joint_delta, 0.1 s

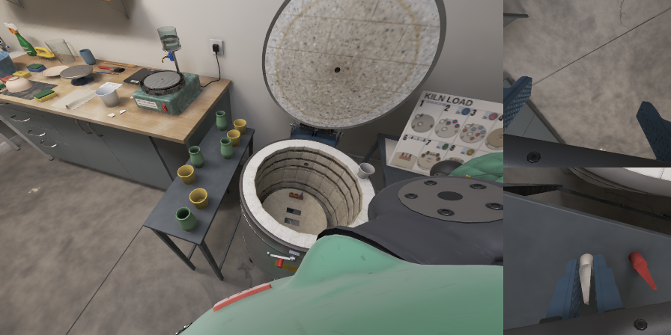R joints 54 120 -113 116 -99 34 -74, 138 -782 565, 0 0 -100, 94 -34 0, 15. L joints 149 86 -130 102 97 -108 15, 592 691 1053, 0 0 -100, 0 100 0, 110. Torso joints 802. Base. Head -30 50. Camera 121 -40 1267, 55 -32 -77, -50 -87 0

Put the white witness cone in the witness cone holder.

R504497546533485550549496 L499499500499501501500500 B500500500
